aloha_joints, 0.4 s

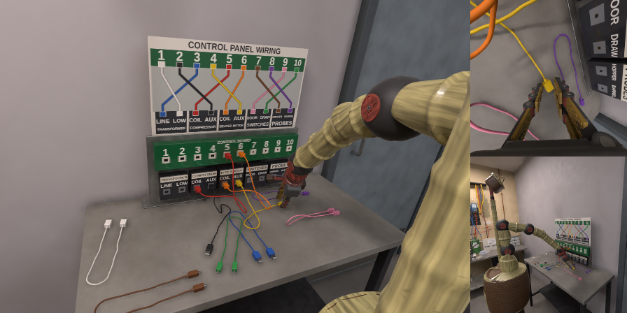R joints 8 -3 96 41 -18 15 115, 706 -113 33, 50 -15 -85, 82 -24 53, 26. Torso joints 263. Base. Camera -115 371 612, 87 -28 -40, -27 -96 8
[0.134, -0.059, 1.670, 0.722, -0.313, 0.268, 1.999, 0.20, 0.263, 0.000, 0.000, 0.000]

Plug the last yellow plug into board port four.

[0.130, 0.100, 1.434, 0.703, -0.153, 0.589, 1.838, 0.22, 0.263, 0.000, 0.000, 0.000]
